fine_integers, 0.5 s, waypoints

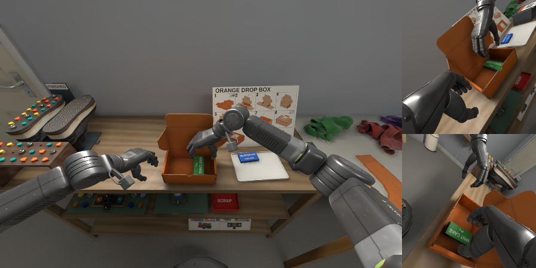R 478 -6 912, 3 0 -100, 5 100 0, 61, tips 15 8 124, 21 84 126, 4 85 125, -13 85 122, -27 87 109. L 408 192 918, 12 -14 -98, -89 43 -17, 45, tips 15 -17 124, 21 -77 126, 4 -77 126, -12 -78 122, -28 -80 109. Base. Head 0 42. Camera 89 3 1408, 72 0 -69, 0 -100 0
47775,-557,91229,734,31093,-22,6097,1478,849,12434,2121,8431,12551,400,8461,12494,-1270,8516,12186,-2732,8734,10918,40805,19241,91843,-16400,26305,-2843,4516,1468,-1666,12442,2084,-7677,12583,356,-7688,12590,-1217,-7764,12160,-2765,-7981,10928,0,0,0,19,7315

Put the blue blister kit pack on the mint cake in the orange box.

46393,-14171,91463,9573,29934,20,6079,1489,797,12437,2116,8431,12550,406,8416,12500,-1267,8532,12187,-2706,8720,10917,40769,19129,91879,-16392,26297,-2817,4504,1481,-1643,12443,2081,-7684,12581,360,-7694,12586,-1214,-7781,12163,-2772,-7996,10927,-3,6,-1,21,7314
